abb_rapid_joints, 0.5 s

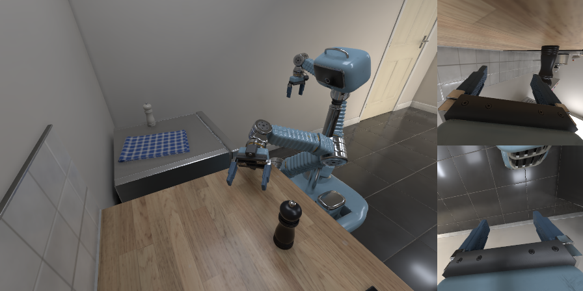R joints -12 12 16 64 -23 113 21, 424 -202 931, 0 0 -100, 0 100 0, 94. L joints 36 -57 -22 111 -104 76 63, -210 567 986, -70 67 -24, -71 -69 14, 94. Torso joints 239. Camera -575 806 1405, 77 -33 -55, -41 -91 -4
T_ROB_R: MoveAbsJ [-11.7,11.5,16.5,63.8,-22.8,113.3,20.6], vmax, fine, tool0;
T_ROB_R: g_MoveTo 94.0;
T_ROB_L: MoveAbsJ [35.8,-57.2,-22.1,111.1,-103.9,76.5,63.1], vmax, fine, tool0;
T_ROB_L: g_MoveTo 94.0;
Set_torso [239.5];

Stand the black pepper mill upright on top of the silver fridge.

T_ROB_R: MoveAbsJ [-11.7,11.6,16.5,63.7,-22.8,113.4,20.6], vmax, fine, tool0;
T_ROB_L: MoveAbsJ [37.6,-67.3,-24.9,107.5,-105.5,74.4,59.6], vmax, fine, tool0;
